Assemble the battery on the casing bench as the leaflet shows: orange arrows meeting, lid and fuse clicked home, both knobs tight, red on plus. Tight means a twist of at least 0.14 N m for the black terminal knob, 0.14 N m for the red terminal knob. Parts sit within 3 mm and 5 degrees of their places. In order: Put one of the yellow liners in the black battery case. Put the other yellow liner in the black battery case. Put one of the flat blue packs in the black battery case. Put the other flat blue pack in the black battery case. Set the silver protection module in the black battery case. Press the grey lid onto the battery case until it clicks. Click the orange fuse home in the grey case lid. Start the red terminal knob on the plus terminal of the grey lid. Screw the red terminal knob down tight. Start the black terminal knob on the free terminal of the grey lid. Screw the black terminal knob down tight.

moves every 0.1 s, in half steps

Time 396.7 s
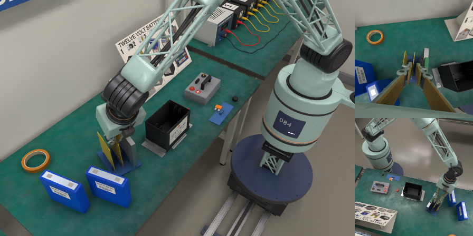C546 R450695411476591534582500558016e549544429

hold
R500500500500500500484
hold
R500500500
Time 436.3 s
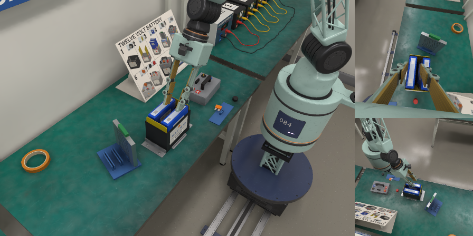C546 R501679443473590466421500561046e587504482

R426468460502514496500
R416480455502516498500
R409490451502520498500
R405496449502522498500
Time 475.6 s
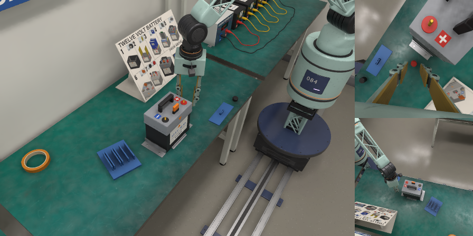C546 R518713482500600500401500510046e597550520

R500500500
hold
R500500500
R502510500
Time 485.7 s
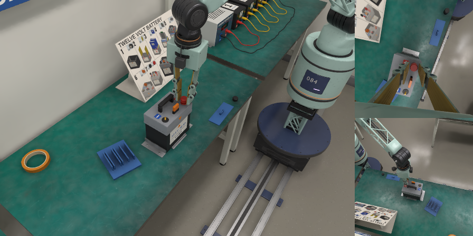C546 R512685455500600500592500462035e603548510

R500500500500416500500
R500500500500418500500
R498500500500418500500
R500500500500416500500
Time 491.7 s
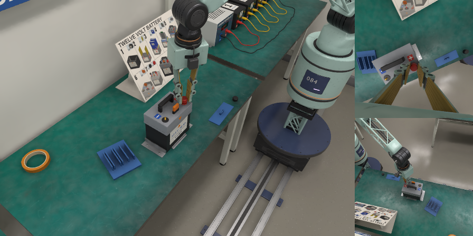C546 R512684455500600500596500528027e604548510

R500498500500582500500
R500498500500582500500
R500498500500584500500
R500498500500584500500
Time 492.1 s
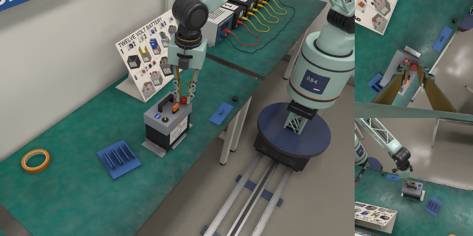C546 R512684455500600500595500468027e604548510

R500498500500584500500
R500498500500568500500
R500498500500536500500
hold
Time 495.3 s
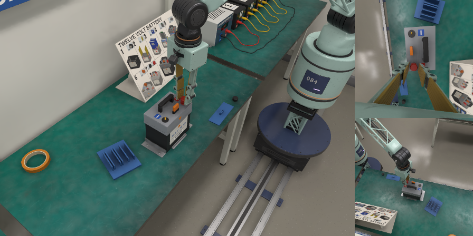C546 R512684455500600500427500569035e604548510

R500500500500418500500
R500500500500416500500
R500500500500416500500
R500500500500418500500
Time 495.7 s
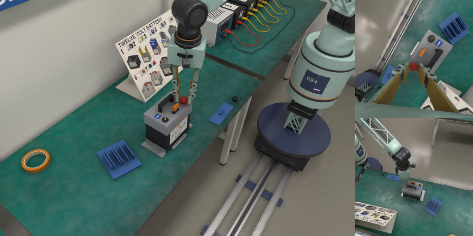C546 R512684456500600500401500514035e603548510

R498500498500418500500
R500500500500416500500
R500500500500416502500
R500500500500416502500
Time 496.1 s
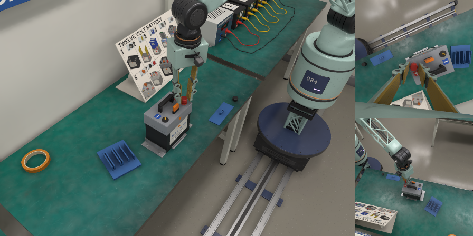C546 R512684455500600500411500454035e603548510

R500500500500416500500
R500500500500416500500
R500500500500418500500
R500500500500418500500
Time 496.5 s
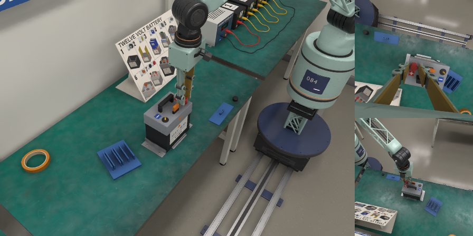C546 R512684455500600500454500411035e604548510

R500500500500436500487
R500500500500498500500
R500500500500556500500
R500500500500582500500
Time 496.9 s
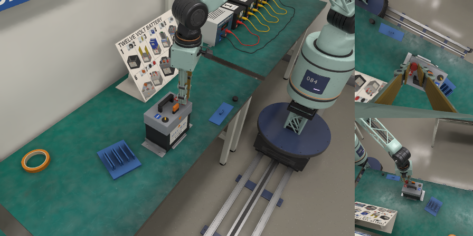C546 R512684455500600500461500408026e604548510

R500500500500586500500
R500500500500586500500
R500500500500584500500
R500500500500582500500
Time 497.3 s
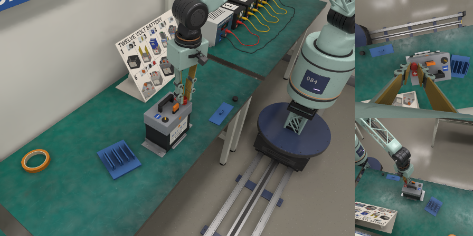C546 R512684456500600500414500448026e604548510

R500500500500582500500
R500500500500584500500
R500500500500584500500
R500500500500584500500
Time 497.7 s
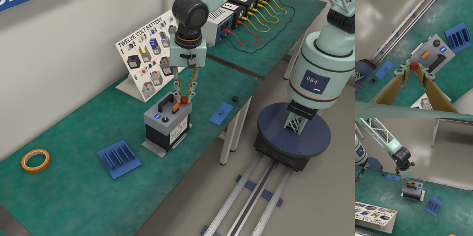C546 R512684456500600500400500507026e604548510

R498500500500584500500
R498500500500582500500
R498500500500582500500
R498500500500584500500
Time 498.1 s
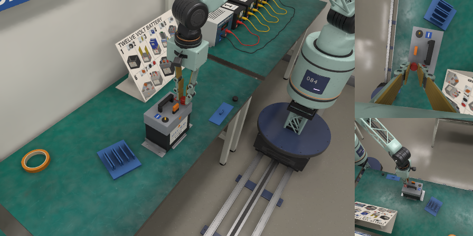C546 R512684456500600500423500563026e604548510

R498498500500584500500
R498498500500584500500
R498498500500584500500
R498498500500584500500
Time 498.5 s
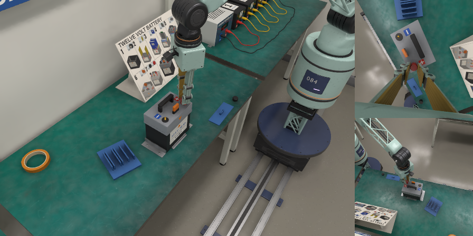C546 R512684455501600500474500597026e603549510

R498498500500582502500
R498498500500582502500
R498498500500584500500
R498498500500584500500
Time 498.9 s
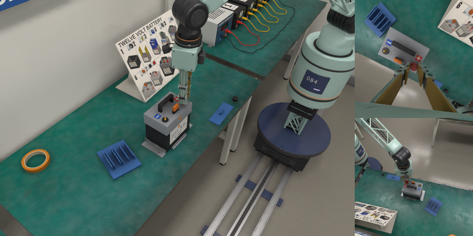C546 R512684455500600500534500594026e603548510

R498498500500584500500
R498498500500584502500
R498498502500584502500
R498498500500582500500
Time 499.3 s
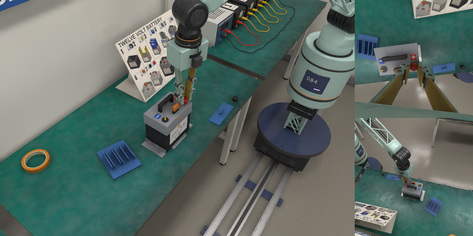C546 R512684455500600500583500556026e604548510

R498498500500582500500
R500498500500584500500
R500498502500584502500
R500498502500584500500
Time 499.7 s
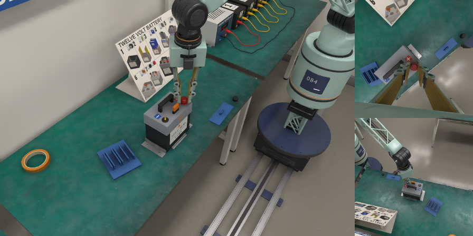C546 R512684455500600500600500499026e604548510

R500498502500584500500
R500498500500582500500
R500498500500582500500
R500498500500568500500
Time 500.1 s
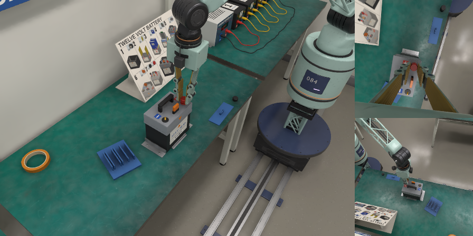C546 R512684455500600500581500441026e604548510

R500498502500536500500
R500498500500510500500
hold
hold
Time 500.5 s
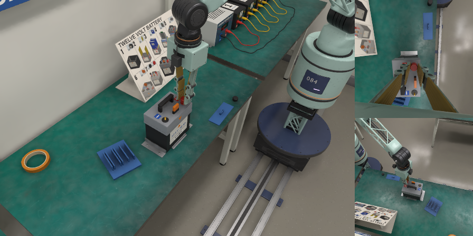C546 R512684455500600500570500429026e604548510

R500498502500466500510
R500498502500432500508
R500498500500416500500
R500498500500416500500
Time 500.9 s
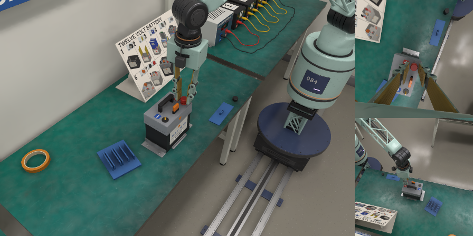C546 R512684456500600500592500461035e604548510

R500502500500416500500
R500502500500416500500
R500500498500416500500
R500500500502416500500
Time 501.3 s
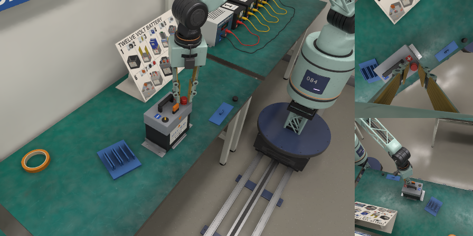C546 R512684455500600500598500522035e604548510

R500500500502416500500
R500500500500418500500
R500500500500418500500
R500500502500416500500
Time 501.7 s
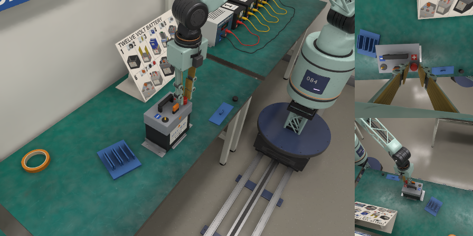C546 R512684456500600500567500574035e604548510

R500500500500416500500
R500500500500418500500
R500500500500418500500
R500500500500416500500
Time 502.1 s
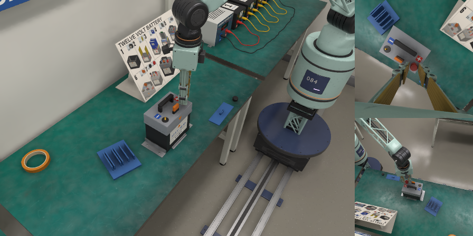C546 R512684455500600500512500599035e604548510

R500500500500416500500
R500500500500416500500
R500500500500418500500
R500500500500418500500
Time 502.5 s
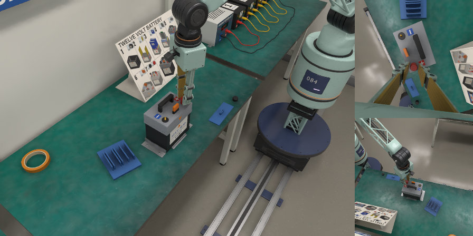C546 R512684456500600500452500588035e604548510

R500500500500416500500
R500500500500416500500
R500500500500416500500
R500500500500418500500
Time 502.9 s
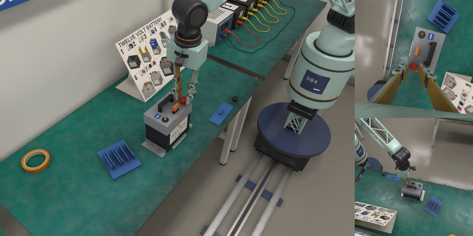C546 R512684455500600500410500543035e604548510

R500500500500418500500
R500500500500416500500
R500500498500416500500
R500502500500418500500
